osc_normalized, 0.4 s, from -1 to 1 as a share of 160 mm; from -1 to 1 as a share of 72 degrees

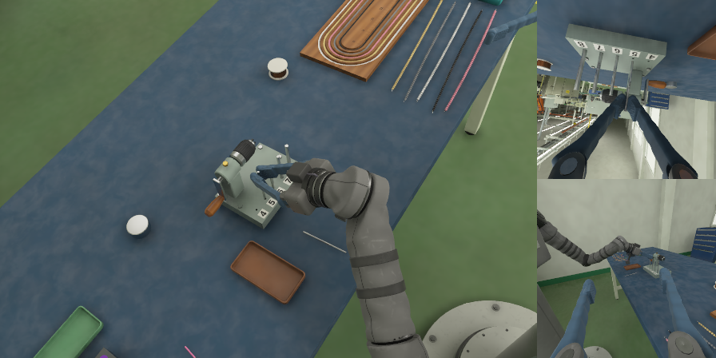R 355 -243 231, 33 94 -7, 94 -32 9, 124. L 677 172 118, 88 0 -47, 0 100 0, 3. Camera 280 534 918, 40 -38 -83, -81 -57 -12

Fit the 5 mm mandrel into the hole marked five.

[0.000, 0.000, 0.000, 0.000, 0.000, 0.000, -1.00, 0.000, 0.000, -0.031, 0.000, -0.005, 0.000, 1.00]
